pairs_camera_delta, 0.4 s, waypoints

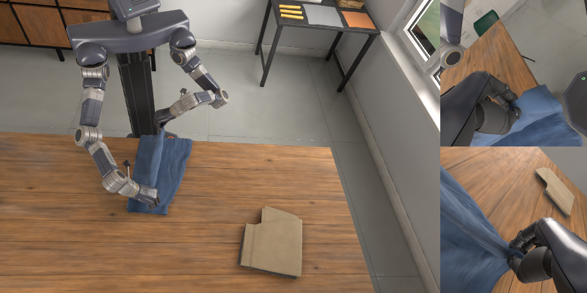R -312 239 1259, -12 57 81, 99 2 13, 0, tips 14 46 121, 21 58 125, 3 57 125, -12 52 122, -28 53 109. L -291 -109 1428, -20 57 80, 98 9 17, 0, tips 17 -48 121, 21 -60 126, 5 -55 125, -13 -51 121, -28 -52 109. Base. Camera 2044, 12 -58 -81

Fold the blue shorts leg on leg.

R: position x=-21 y=-14 z=+7 rotation rx=+0.1 ry=-0.2 rz=-0.1 thumb thumb_x=+7 thumb_y=+31 thumb_z=-20 index index_x=-2 index_y=-25 index_z=-12 middle middle_x=+2 middle_y=-12 middle_z=-6 ring ring_x=+0 ring_y=+0 ring_z=+0 little little_x=+0 little_y=+0 little_z=+0 | L: position x=-21 y=-13 z=+7 rotation rx=+0.1 ry=-0.1 rz=+0.1 thumb thumb_x=+4 thumb_y=-31 thumb_z=-20 index index_x=-2 index_y=+28 index_z=-13 middle middle_x=+1 middle_y=+11 middle_z=-5 ring ring_x=+0 ring_y=+0 ring_z=+0 | base forward=+23 left=+13 turn_left=-0.1
